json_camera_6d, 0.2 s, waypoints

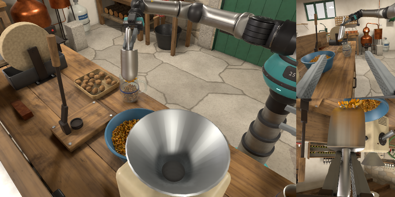R -81 -213 847, -16 90 -40, 98 9 -20, 17. L 430 59 649, -81 -43 39, 58 -56 59, 80. Camera 723, -1 -74 -67
{"right": {"position": [-0.081, -0.213, 0.847], "rotation": [0.149, 0.424, 0.893, 0.975, 0.086, -0.203], "gripper": 0.017}, "left": {"position": [0.430, 0.059, 0.649], "rotation": [0.036, -0.710, -0.704, 0.580, -0.559, 0.593], "gripper": 0.080}}

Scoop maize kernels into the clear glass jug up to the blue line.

{"right": {"position": [-0.071, -0.176, 0.809], "rotation": [0.120, 0.412, 0.903, 0.987, 0.047, -0.152], "gripper": 0.000}, "left": {"position": [0.430, 0.059, 0.649], "rotation": [0.036, -0.710, -0.704, 0.580, -0.559, 0.593], "gripper": 0.080}}
